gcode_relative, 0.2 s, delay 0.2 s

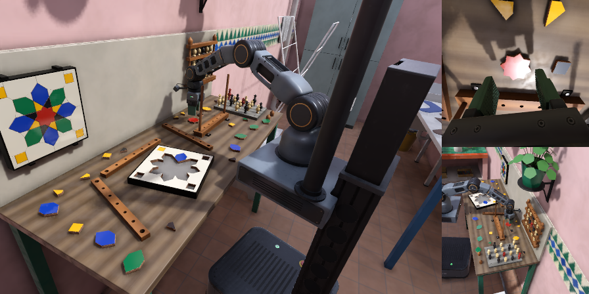R 652 -66 65, 1 0 -100, 51 -86 0, 59. Base. Camera -200 799 561, 52 -69 -50, -76 -64 10

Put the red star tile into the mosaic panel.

G91 G1 X0.1 Y-1.0 Z-9.1 A-0.1 B-0.1 C-0.4 S69.7
